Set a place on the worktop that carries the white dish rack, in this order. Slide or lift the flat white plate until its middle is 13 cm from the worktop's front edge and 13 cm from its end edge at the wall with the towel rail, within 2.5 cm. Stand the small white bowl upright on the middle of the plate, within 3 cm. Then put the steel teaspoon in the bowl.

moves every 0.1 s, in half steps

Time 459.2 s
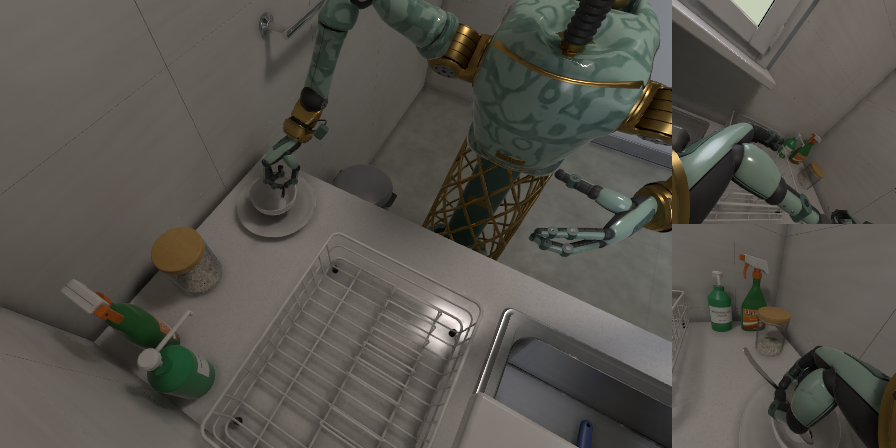C558 R468654365511585448402501481000t515531590i516545592m506538553e509570406 L570597316414511549548486587081t513510603i518411604m503411605e674592321

R430546519502524503500
R458564508502514503500
R486568499
R500554496
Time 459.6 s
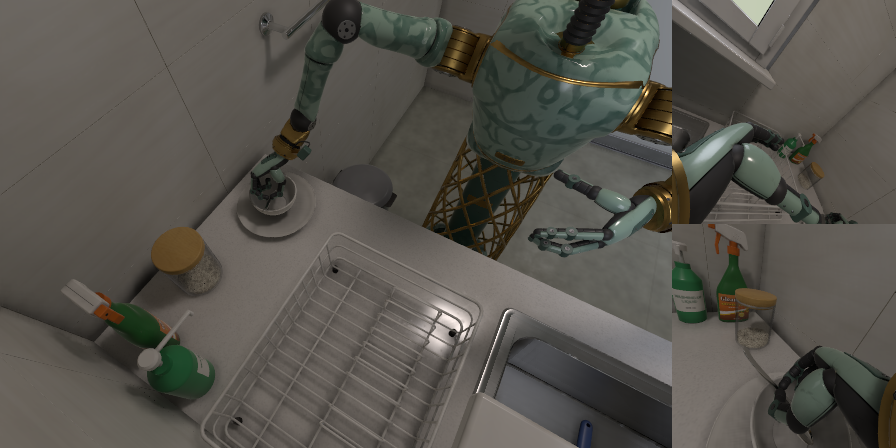C558 R458667367504585448400500492000t515531590i516545592m506538553e503582402 L570597316414511549548486587081t513510603i518411604m503411605e674592321

R503536498
R503518501t500504498m500500499
Rt500502499i501496498m499500500
Ri501497498m500500501
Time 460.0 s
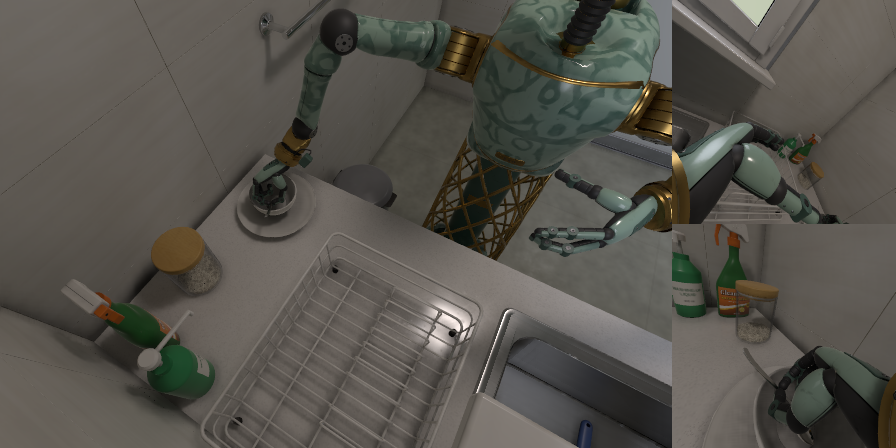C558 R458672367504585448400500492000t515531591i516545592m505538553e501587401 L570597316414511549548486587081t513510603i518411604m503411605e674592322

Rm500499503
hold
hold
R504498500
hold
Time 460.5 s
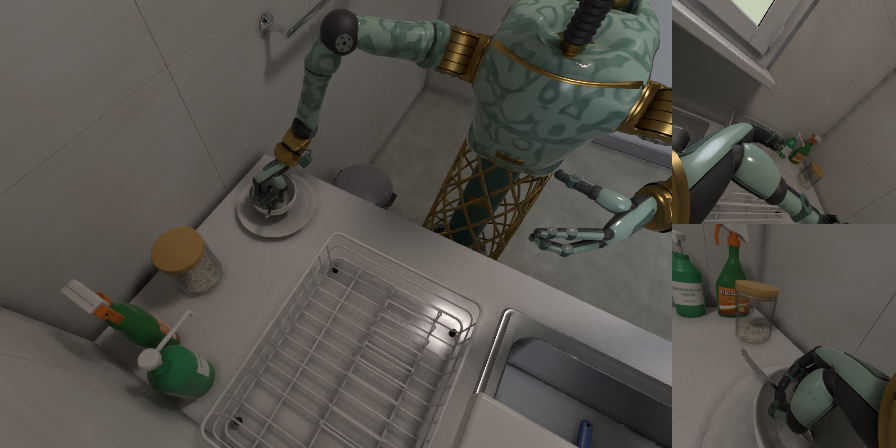C558 R458672367504586448400500492000t515531591i516545592m505537556e501587401 L570597316414511549548486587081t513510603i518411604m503411605e674592321

R504498500
hold
R503498501
hold
R503496501t500501499i500499499
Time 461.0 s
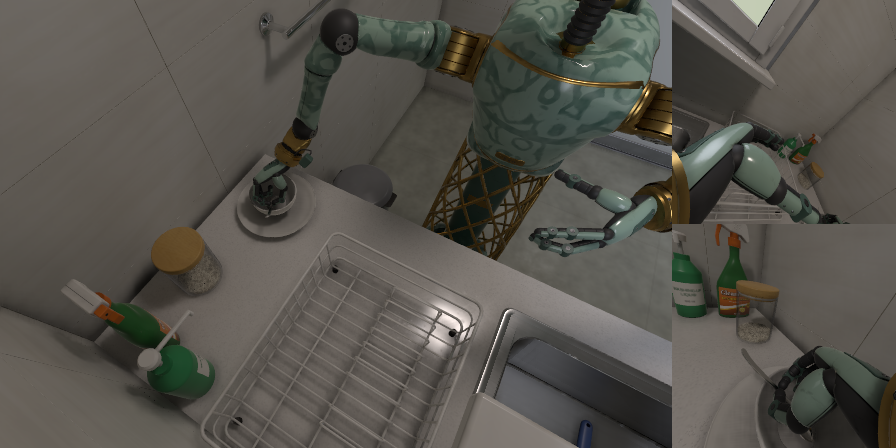C558 R458672366504585448400500492000t515531591i516545592m505537556e501587400 L570597316414511549548486587081t513510603i518411604m503411605e674592321

Rt500501500i500499500
R503494501t500498500i500502500
R503494501t500497500i500503500
R504482507t500495500i500505500e505486497
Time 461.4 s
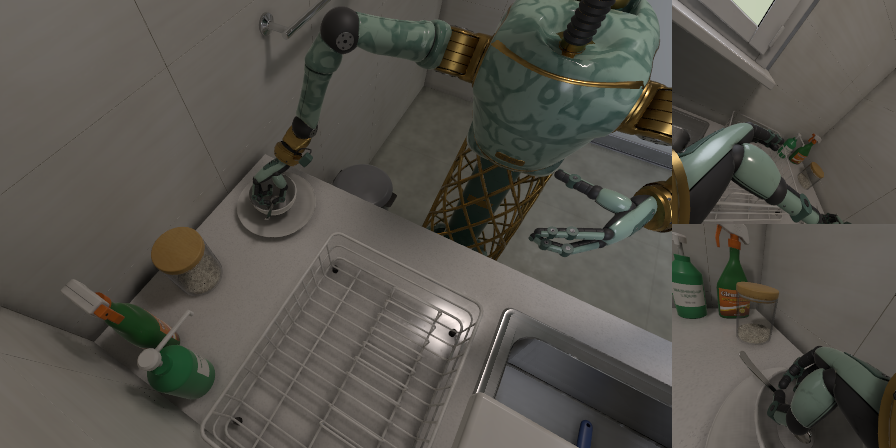C558 R458670367504586448400500492000t515529591i516547592m505537556e502586401 L570597316414511549548486587081t513510603i518411604m503411605e674592321

R505460518t500491501i499511500m500500502
R510440526496500500500t498485501i497518500m500500504
R521428529493500499500t497485500i497518499m500500505
R529430527490500499500m500500504
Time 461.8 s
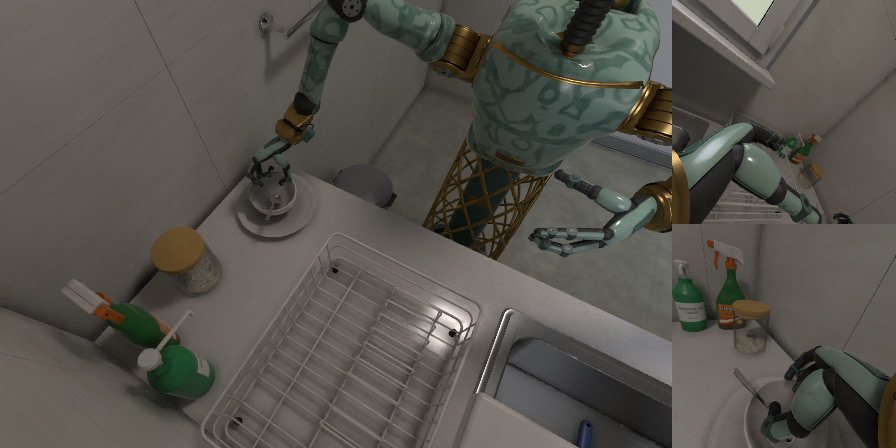C558 R461657372504584445400500492024t513514591i514564592m505536560e505576407 L570597316414511550548486587081t513510603i518411604m503411605e674592321

R532440521488500500500t499494499m500500503
R531452514488500500500e525466523
R525464511490500499500e522472506
R518476508e514482497
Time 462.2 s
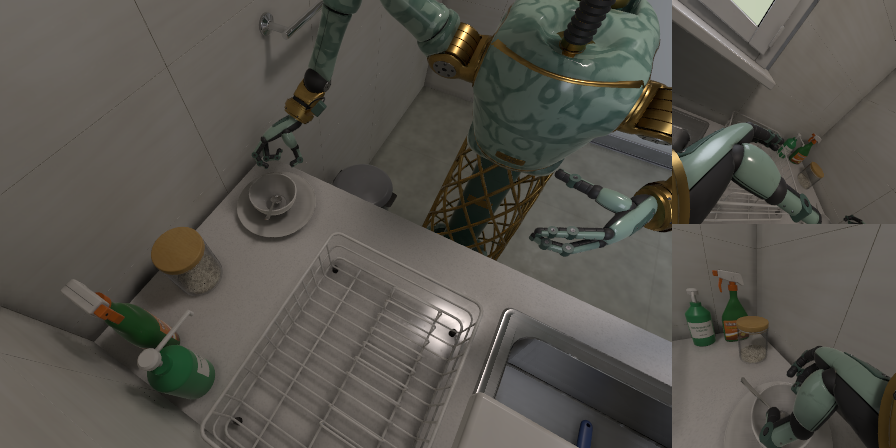C558 R467647375504579439400500493029t513510591i513568591m505536562e511567413 L570597316414511549548486587081t513510603i518411604m503411605e674592321

Re505492497
hold
hold
hold
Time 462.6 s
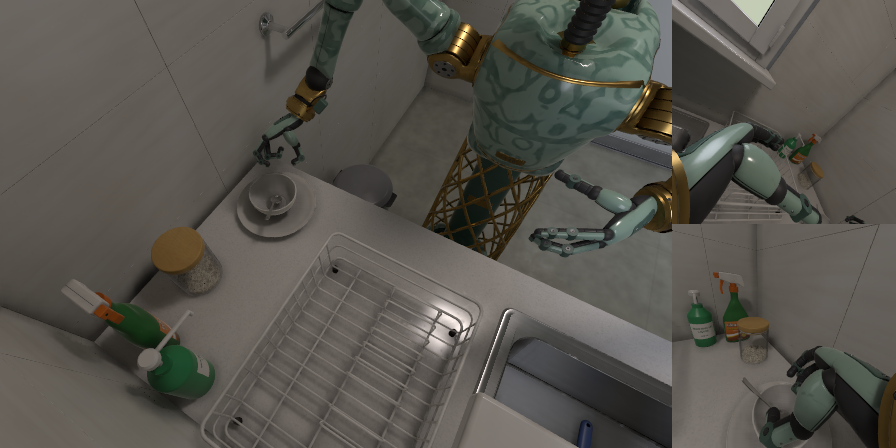C558 R467647375504579439400500493029t513510591i513568591m505536562e512566413 L570597316414511549548486587081t513510603i518411604m503411605e674592321

hold
hold
hold
hold
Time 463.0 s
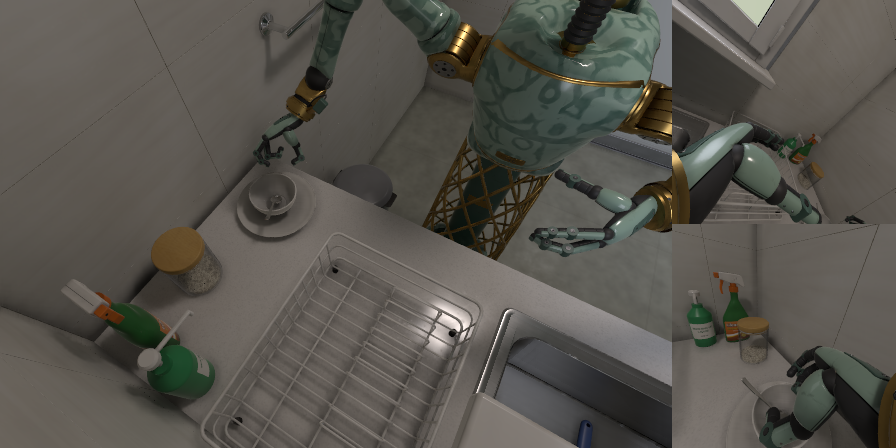C558 R467647375504579439400500493029t513510591i513568591m505536562e512566413 L570597316414511549548486587081t513510603i518411604m503411605e674592321

done
